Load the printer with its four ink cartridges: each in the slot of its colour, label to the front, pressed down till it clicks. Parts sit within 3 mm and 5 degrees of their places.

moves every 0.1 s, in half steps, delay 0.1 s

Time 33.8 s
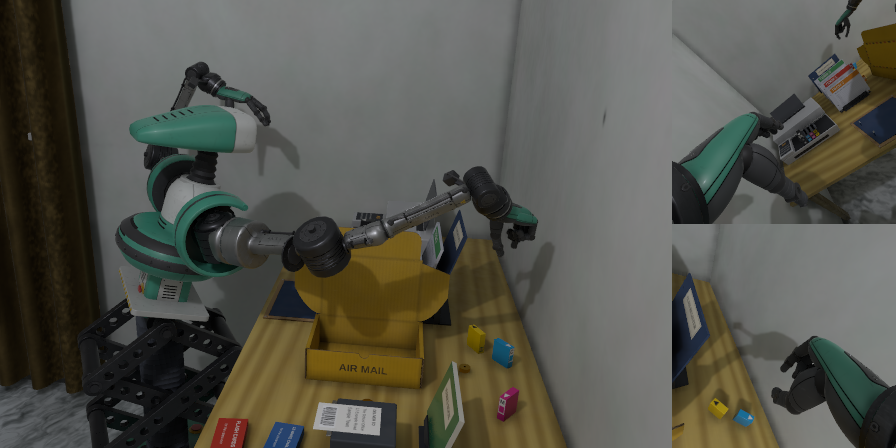C519 R599622558513597522580477555015t515526624i515568625m507543574r490540566l479539559e498614533 L437588713530595495406530516096t515512623i521394624m504394625r487393622l472396602e362620742

R512628489
R509624492502502501500
R506614495
R502592499
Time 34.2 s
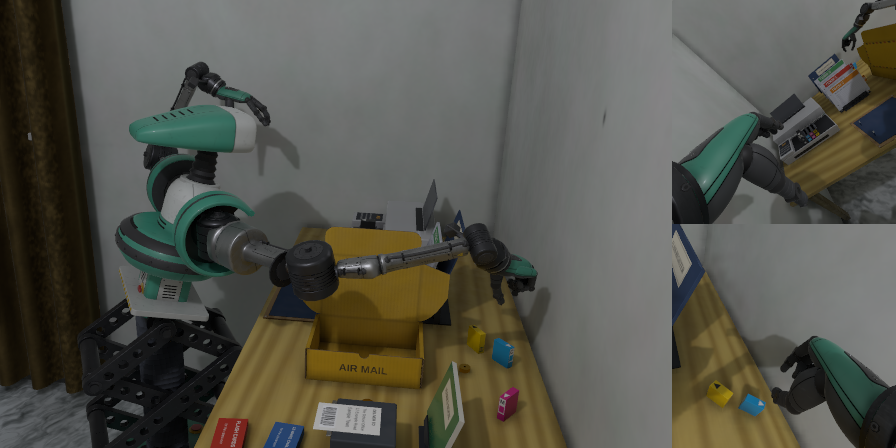C519 R601648556514596524582475552015t515526624i515568625m507543574r490540566l479539559e495623527 L437588713530595495406530516096t515512623i521394624m504394625r487393622l472396602e362620742

R500566500
R500534500
hold
hold
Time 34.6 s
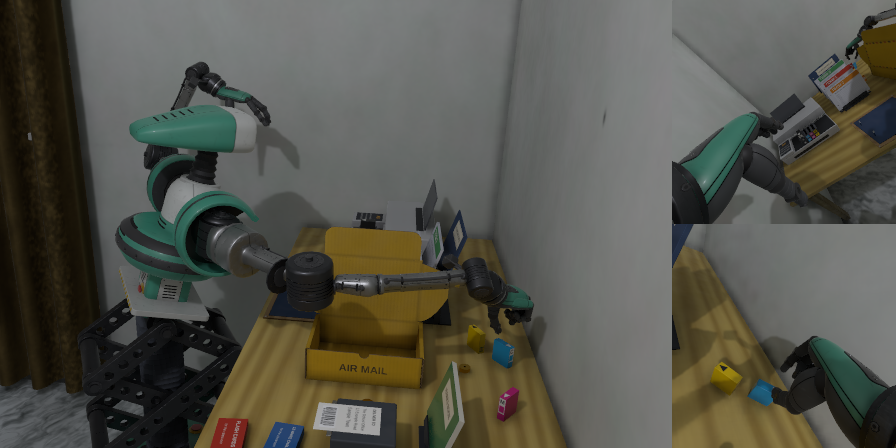C519 R602664555513596524582476551015t515526624i515568625m507543574r490540566l479539559e494628526 L437588713530595495406530516096t515512623i521394624m504394625r487393622l472396602e362620742

hold
hold
R503518503498500499500
R508536507
R507548506
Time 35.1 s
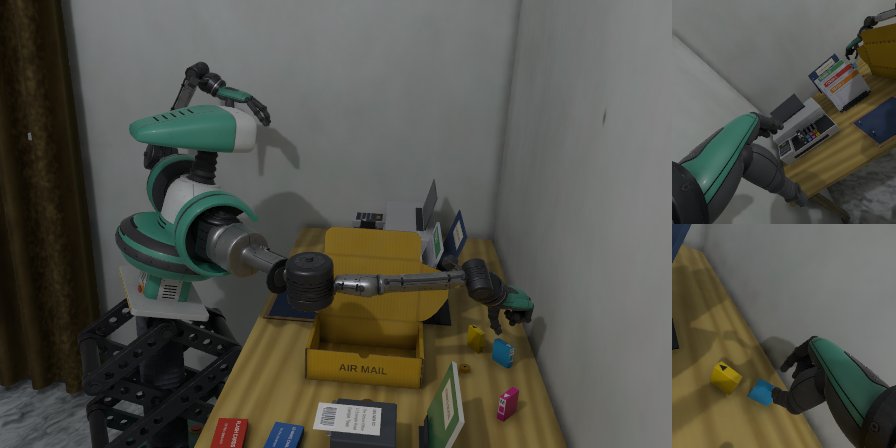C519 R602665556514596524582475551015t515526624i515568625m507543574r490540566l479539559e494628526 L437588713530595495406530516096t515512623i521394624m504394625r487393622l472396602e362620742

R503548503499500502500
R500544500
R500532500
R500518500
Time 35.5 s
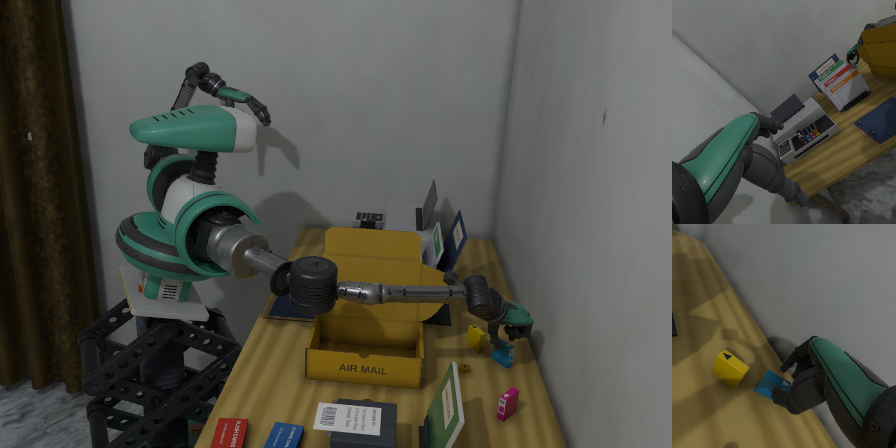C519 R603675556513596523582477552015t515526624i515568625m507543574r490540566l479539559e495631528 L437588713530595495406530516096t515512623i521394624m504394625r487393622l472396602e362620742

hold
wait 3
Rt501501500i500499500
Rt500503500i500496500
hold
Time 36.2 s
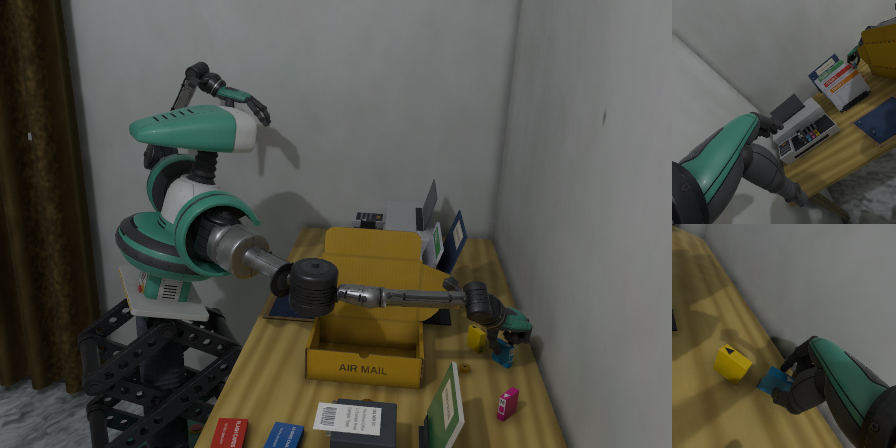C519 R603677556513596523582477552015t515526624i515568625m507543574r490540566l479539559e495632528 L437588713530595495406530516096t515512623i521394624m504394625r487393622l472396602e362620742

Rt500503500i500496500
Rt500503500i500496500
Ri500496500
Rt500503500i500496500
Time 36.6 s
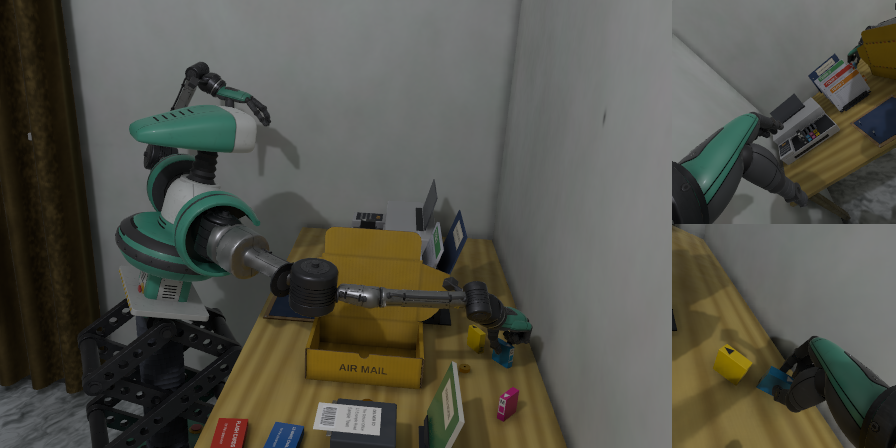C519 R603677556513596523582477552009t515530624i515563625m507543574r490540566l479539559e495632528 L437588713530595495406530516096t515512623i521394624m504394625r487393622l472396602e362620742

Ri500496500
Rt500503500i500498500
Rt500502500i500497499
Rt500506498i501493497m500500498r500500498l500501498
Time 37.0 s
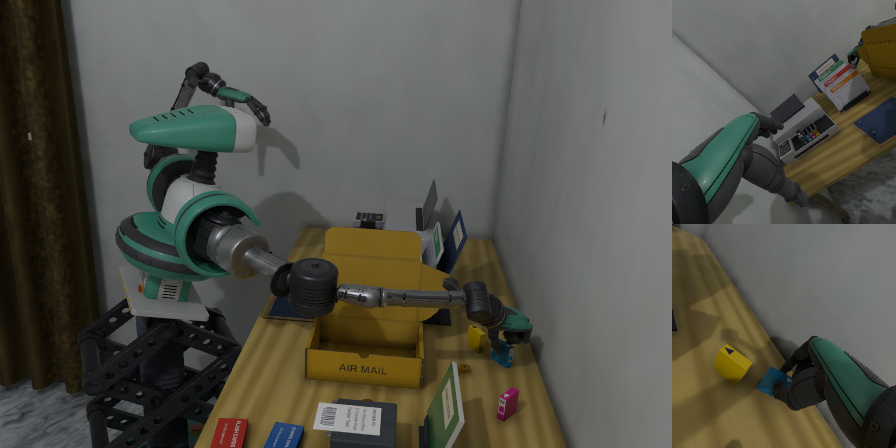C519 R603677556513596523582477552006t515532624i515561626m507543574r490540566l479539559e495632528 L437588713530595495406530516096t515512623i521394624m504394625r487393622l472396602e362620742

Rt501510497i502489496m500500497r500500497l501500497
R500494500m500500497l501501497
R498468501t501511497m500500497r500500497l501501498e497484495
R495436503m500500497r500500497l501501498e495472490
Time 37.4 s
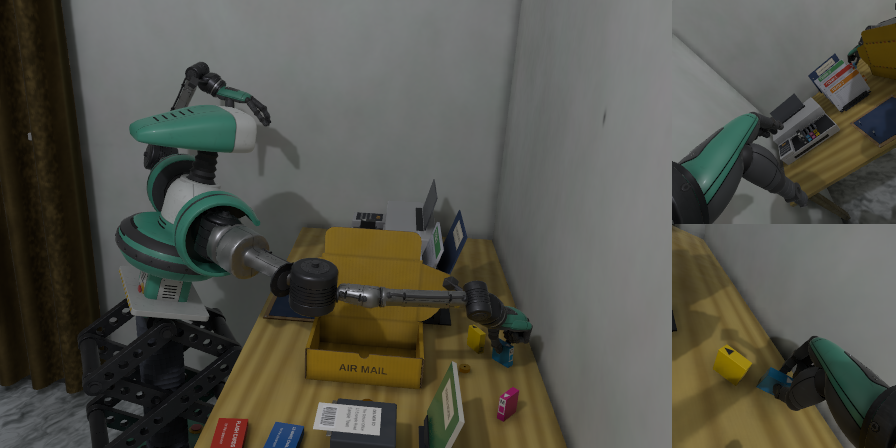C519 R603676557513596523582477552005t515532624i516558625m507543571r490540563l479540556e495632528 L437588713530595495406530516096t515512623i521394624m504394625r487393622l472396602e362620742

R491404508m500500497l500500498
R488386511m500500497r500500497l500500498
R487372515500502500500
R487372517500504500500m500500497r500501497l500501498
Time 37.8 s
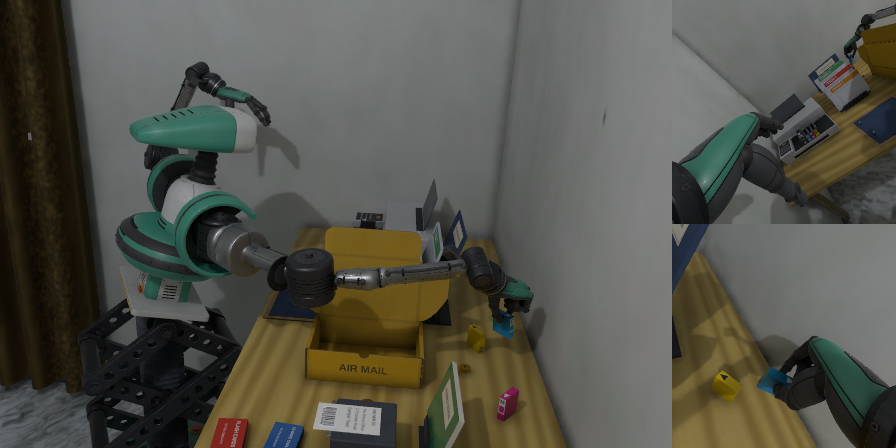C519 R601656558513596523582477552004t515532624i516558625m507544567r490540559l479540554e494626526 L437588713530595495406530516096t515512623i521394624m504394625r487393622l472396602e362620742

R484372520500504500500
R482374524500504500500t502511497i501492498m500500497l500501498
R481374528500504500500m500501498r499501499e508458515
R480376532500504500500
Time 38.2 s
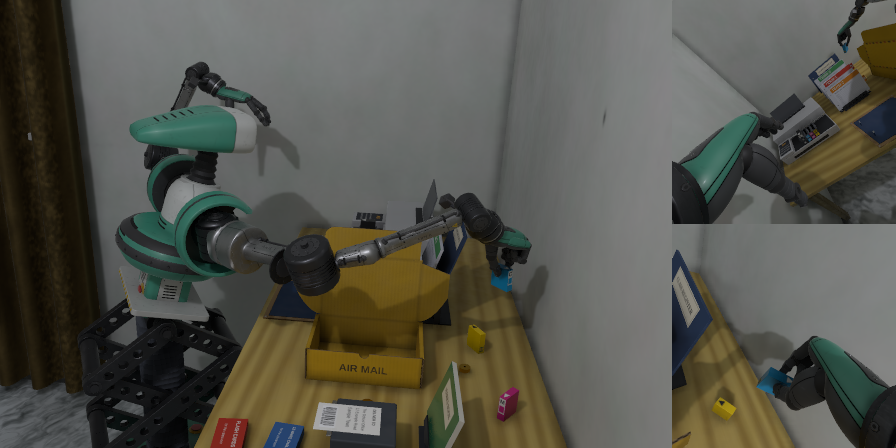C519 R598629563514596523584476549004t515532624i516559625m507544564r490541557l478541552e494620527 L437588713530595495406530516096t515512623i521394624m504394625r487393622l472396602e362620742

R477376535500506500500
R475380541500506500500t501510497i501490497r500501499
R473382548500504500500
R469386555500504500500
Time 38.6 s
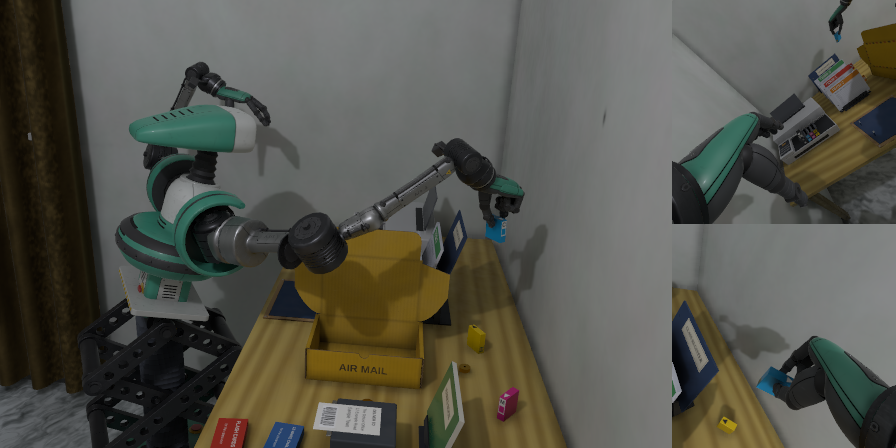C519 R593603570515596522586476545005t515533624i516559625m507545563r490542556l478541551e497610532 L437588713530595495406530516096t515512623i521394624m504394625r487393622l472396602e362620742

R465392563500506500500
R461398570500506500500e502442542
R456408579500506500500
R453416586500506500500
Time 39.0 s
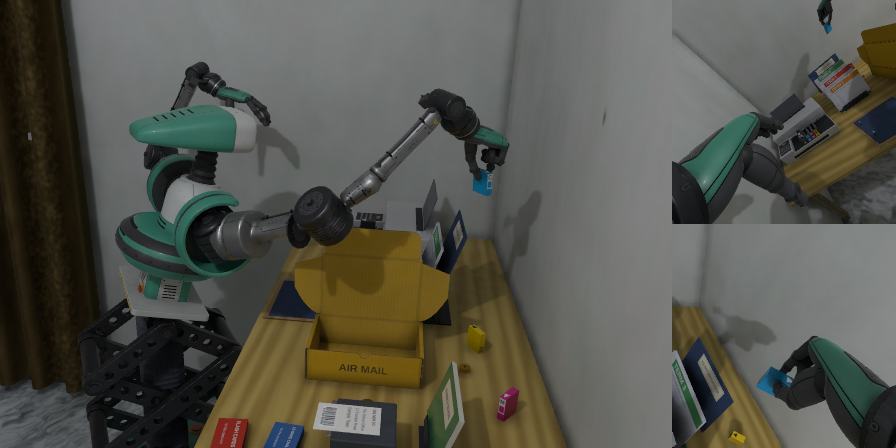C519 R586581584516596522588476542005t515533624i516559625m507545563r490543556l478541551e499599541 L437588713530595495406530516096t515512623i521394624m504394625r487393622l472396602e362620742

R449430595500506500500
R445442601500506500500
R443456606498506499500e495466538
R440470610500506500500e495470536
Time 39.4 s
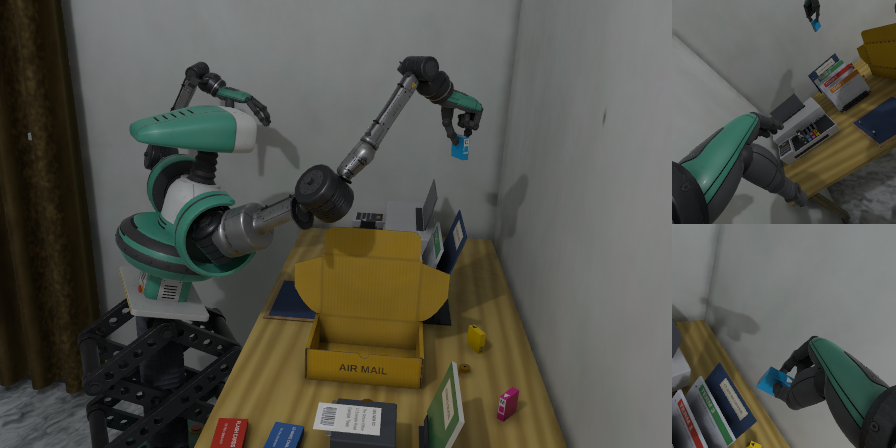C519 R575567604517596521589476538005t515533624i516559625m507545563r490543556l478541551e499590551 L437588713530595495406530516096t515512623i521394624m504394625r487393622l472396602e362620742

R438482611500506500500e498478535
R438496611500506500500e499482537
R435506612500504500500e499484537
R434518610500504500500e501488538
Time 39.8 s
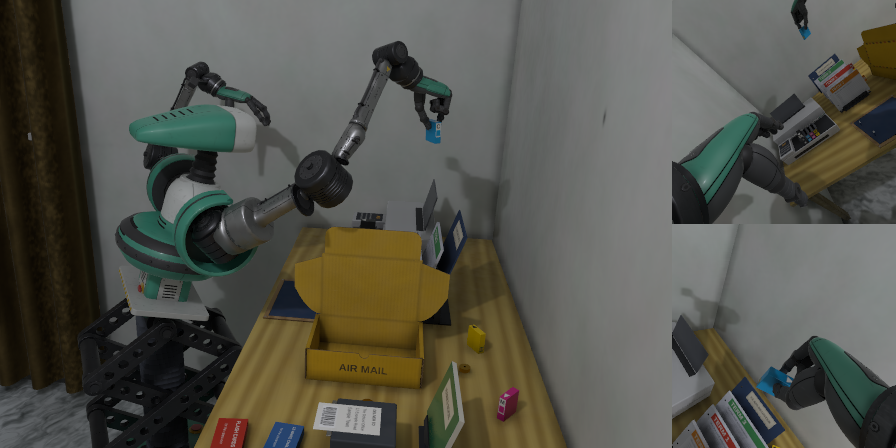C519 R562565628518596520591476534005t515533624i516559625m507545563r490543556l478541551e499584558 L437588713530595495406530516096t515512623i521394624m504394625r487393622l472396602e362620742

R435524608500506500500e503490540
R434534603500506500500e502490542
R434542602500504500500e501494544
R435548600500504500500e500494548
